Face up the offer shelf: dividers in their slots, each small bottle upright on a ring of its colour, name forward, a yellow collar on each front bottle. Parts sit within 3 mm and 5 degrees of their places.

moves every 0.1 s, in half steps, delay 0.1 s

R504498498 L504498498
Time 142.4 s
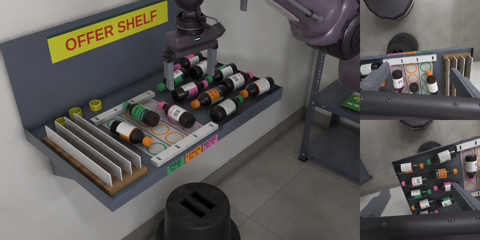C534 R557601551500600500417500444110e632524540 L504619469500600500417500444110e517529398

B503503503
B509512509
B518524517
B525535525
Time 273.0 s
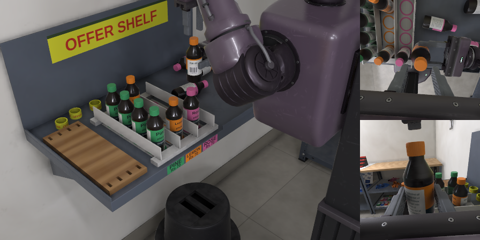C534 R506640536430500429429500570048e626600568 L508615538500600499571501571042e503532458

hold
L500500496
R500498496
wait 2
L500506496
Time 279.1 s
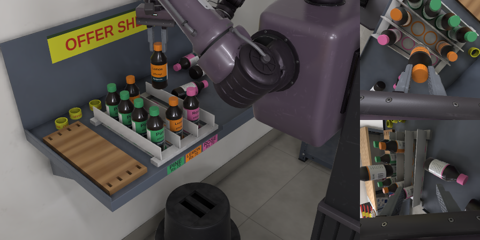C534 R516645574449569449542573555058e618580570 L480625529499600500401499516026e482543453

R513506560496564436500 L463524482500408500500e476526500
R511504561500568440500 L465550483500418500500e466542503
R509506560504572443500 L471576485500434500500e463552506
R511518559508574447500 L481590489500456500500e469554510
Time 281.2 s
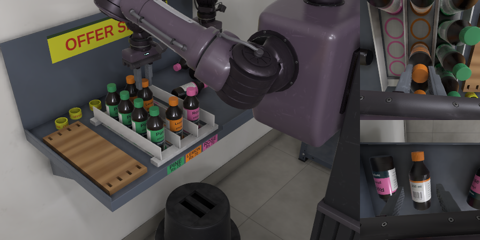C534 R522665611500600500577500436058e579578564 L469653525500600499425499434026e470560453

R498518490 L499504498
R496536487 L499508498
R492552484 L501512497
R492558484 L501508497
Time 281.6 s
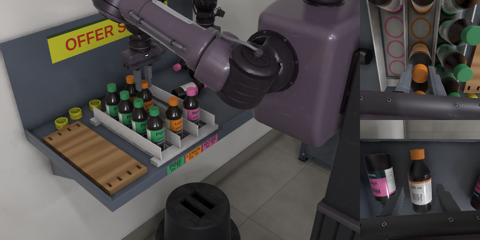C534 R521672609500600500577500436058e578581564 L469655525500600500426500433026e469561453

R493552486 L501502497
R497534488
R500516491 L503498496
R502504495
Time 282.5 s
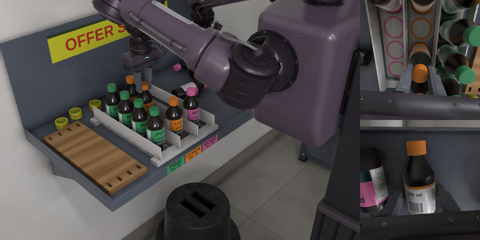C534 R519682607500600500577500436058e575588563 L469656525500600500426500433026e469562453

R505498496 L501500497
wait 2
R503498496500500500493
R503498496500500500504
hold
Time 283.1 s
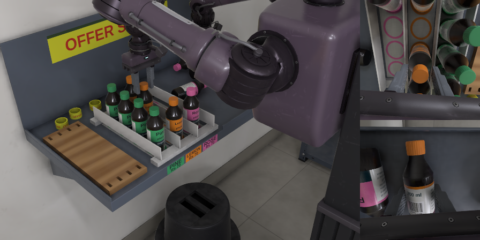C534 R519682607500600500577500436048e575588563 L469656525500600500426500433042e469562453

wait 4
R502490495 L501488497
R502482495 L501472497
R501478488500494504500 L503442496
R500482478496482511500 L507414497500506500500
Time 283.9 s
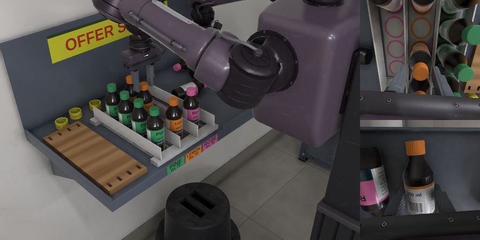C534 R519681607500600500577500436048e576587564 L469654525500600500426500433042e470561453

R496476460492460521500 L523398502500524500500e533446504
R490468443489440532500 L540394510498542501500e556428511
R490464432491430542500e582482519 L558394515498562501500e569426516
R485462427494426547500e585488515 L571400519500576500500e570438517
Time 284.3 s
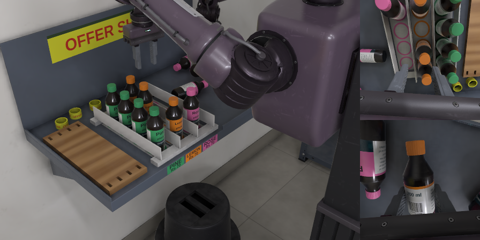C534 R517676599486599492591510461048e589582568 L473633527500600500415500447042e476548452

R484462425500426551500e581498508 L574424520500582500500e566454522
R483462426506428555500 L572450521500582500500
R483460426512430558500 L569476520500582500500
R483458428516434561500 L571492519499582498500
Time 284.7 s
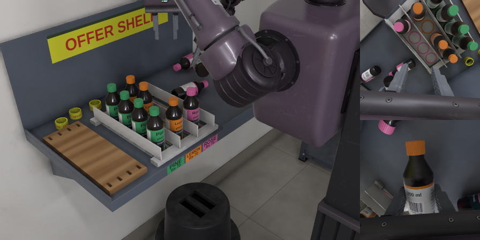C534 R514668584458588477588545513048e609581571 L489616532499600500400500505042e491536454

R485458427521438563500 L570500517499580498500
R487458426525442566500 L563500516500572500500
R487458426528448569500 L545498510500550500500
R488456428531454569500 L524498504502528499500
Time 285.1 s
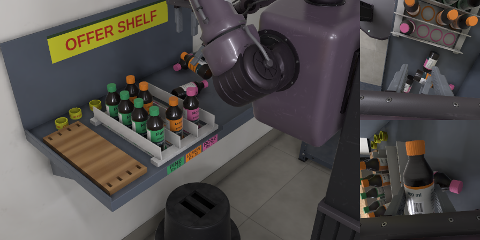C534 R511660568436567463542571556048e625585569 L504615537500600499421500561042e500534459

R488456428536458571500e531518490 L508500498502512499500
R486456429539464572500e519516493
R489456430540472574500e513518496
R491456431542478575500
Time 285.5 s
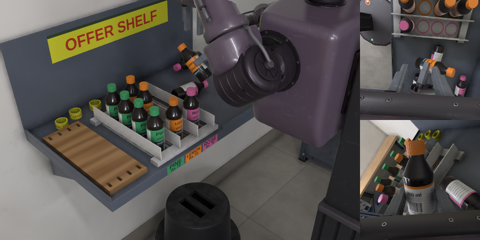C534 R508650553420538454483559579048e633589567 L507615538500600500429500571042e501534459

R493458435543484572500
R494460441539490568500
R495470458528494549500
R497482475515498526500
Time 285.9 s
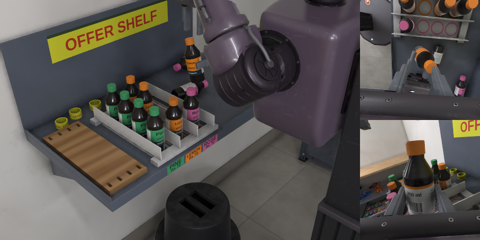C534 R506642539413507451452513587048e633594567 L508615538500600500429500571042e501534459

R498492487507500510500
R500496496502500504500
hold
R501498497
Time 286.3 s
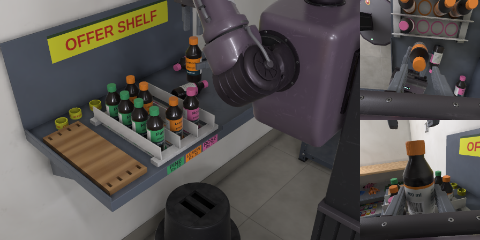C534 R506640536413500450450500587048e632596567 L507615538500600500429500571042e501534459

hold
hold
R498498496
hold
R499498498
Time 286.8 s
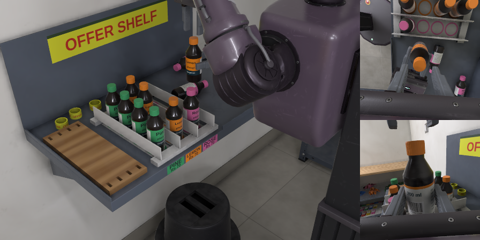C534 R506640536413500450450500587048e631596567 L507615538500600500429500571042e501534459

hold
hold
hold
L501506497
L501514497
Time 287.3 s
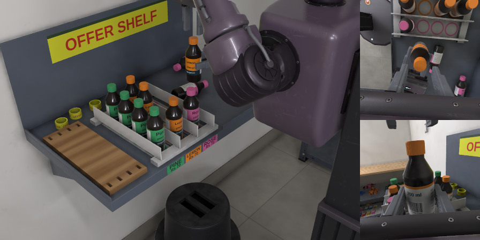C534 R506640537413500450450500587048e631596567 L507615538500600500429500571042e501534459

L500528496
L500538496
L500536496
L500526496
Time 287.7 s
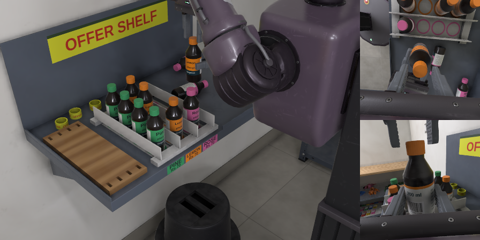C534 R506640537413500450450500587048e631596567 L508622538500600500429500571042e499536461

L500512496
L500502496500500500478
L500500496
hold
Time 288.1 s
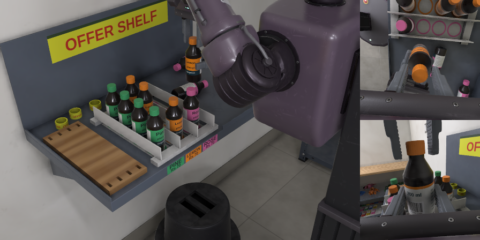C534 R506640537413500450450500587048e631596567 L507625538500600500429500571042e498538462

hold
hold
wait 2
L501498497500500500491
hold
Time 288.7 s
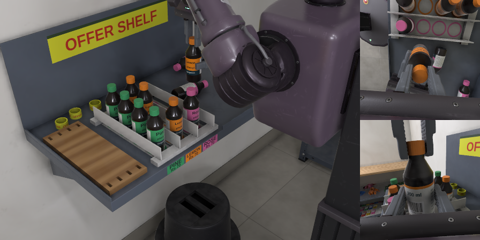C534 R506640537413500450450500587047e631596567 L507625538500600499429500571026e497538462

hold
hold
R500498496502500499516
hold
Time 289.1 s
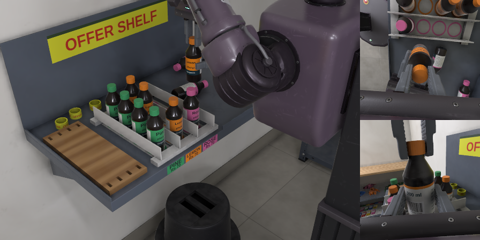C534 R506640537413500450450501587048e631596567 L507625538500600499429500571026e498538462

hold
hold
L500498496
hold
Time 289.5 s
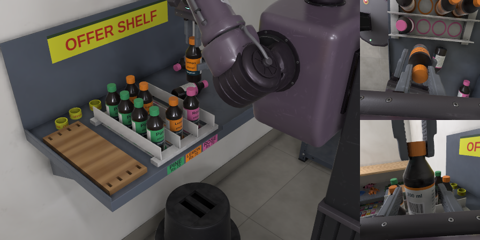C534 R506640537413500450450500587064e631596567 L507625538500600499429500571026e498538462

R504498500 L497498493500496500500
R513498505 L489498485500490500500
R525498510 L473496471500478500500
R535498517 L451496453500460500500
